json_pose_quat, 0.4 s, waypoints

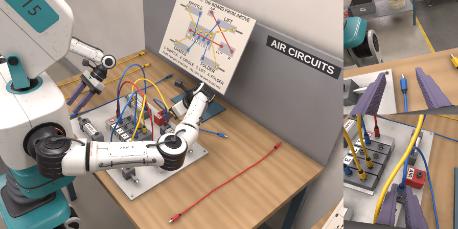R 547 -49 103, -15 64 -76, 97 22 0, 14. L 279 306 47, -78 1 -63, 2 100 0, 62. Base. Camera -70 -924 1000, 45 62 -64, 81 -59 0
{"right": {"position": [0.547, -0.049, 0.103], "rotation": [0.273, -0.584, -0.732, -0.218], "gripper": 0.014}, "left": {"position": [0.279, 0.306, 0.047], "rotation": [0.432, -0.009, -0.902, -0.002], "gripper": 0.062}, "base": [0.000, 0.000, 0.000]}

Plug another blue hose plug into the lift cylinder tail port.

{"right": {"gripper": 0.000}}
